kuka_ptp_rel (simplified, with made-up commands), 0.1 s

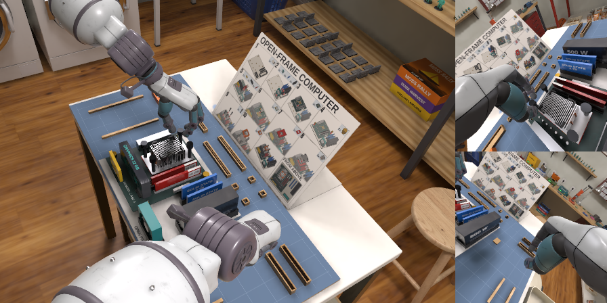R joints 138 69 -129 100 -93 36 -166, 750 -428 182, 0 0 -100, 95 32 0, 8, tips 21 38 153, 23 79 155, 8 55 93. L joints 111 36 -104 101 53 -50 57, 773 21 107, 0 0 -100, -91 41 0, 19, tips 22 -38 153, 34 -76 155, 9 -79 155. Torso joints 470. Camera 501 -738 926, 33 58 -75, 91 -41 8

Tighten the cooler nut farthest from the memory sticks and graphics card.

L: GRIP(10.8)
L: SET_thumb({thumb_x 0.1, thumb_y -1.3, thumb_z 0.0})
L: SET_index({index_x 0.0, index_y 2.2, index_z 0.0})
L: SET_middle({middle_x 0.0, middle_y 2.7, middle_z -0.4})
